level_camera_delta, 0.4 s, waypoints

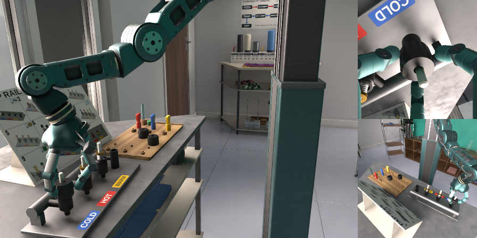R -275 340 637, -19 98 -6, -93 -20 -31, 50, tips 0 -33 152, 29 17 152, -29 17 153. Base. Camera 439, -1 29 96, 100 3 0

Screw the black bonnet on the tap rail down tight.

R500500500500397500501t500500500i500499500m500500499 B500500500
